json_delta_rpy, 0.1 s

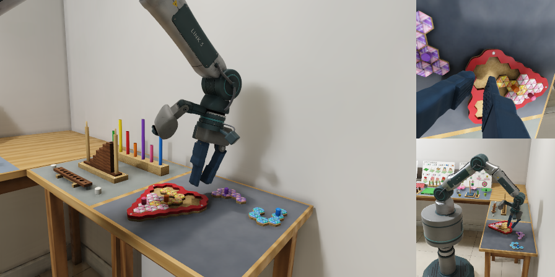R 533 -232 60, -19 14 -97, -84 50 24, 18. Camera -40 -505 307, 90 39 -21, 40 -91 5

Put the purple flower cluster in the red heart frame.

{"arm": {"position": {"x": 15.6, "y": -13.3, "z": -4.3}, "rotation": {"roll": -0.3, "pitch": 0.3, "yaw": -5.2}}}
